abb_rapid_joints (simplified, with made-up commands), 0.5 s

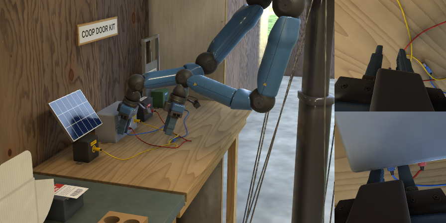R joints -14 35 50 -12 -71 40, 681 -112 54, 28 -13 -95, -40 -92 0, 30. L joints -28 7 100 -10 -92 33, 495 37 94, 30 4 -95, 12 -99 0, 30. Torso joints 801. Base. Camera 628 2016 732, -6 -96 -27, -100 7 -1
T_ROB_R: MoveAbsJ [-13.8,35.3,49.9,-11.6,-71.0,39.5], v10, fine, tool0;
T_ROB_R: g_MoveTo 29.9;
T_ROB_L: MoveAbsJ [-28.3,6.8,100.2,-10.2,-92.2,33.3], v10, fine, tool0;
T_ROB_L: g_MoveTo 29.9;
Set_torso [800.7];
Set_base [0.0,0.0,0.0];

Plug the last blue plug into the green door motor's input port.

T_ROB_R: MoveAbsJ [-16.2,26.8,69.3,-11.7,-82.2,39.8], v200, fine, tool0;
T_ROB_L: MoveAbsJ [-28.3,6.7,100.3,-10.2,-92.2,33.3], v10, fine, tool0;
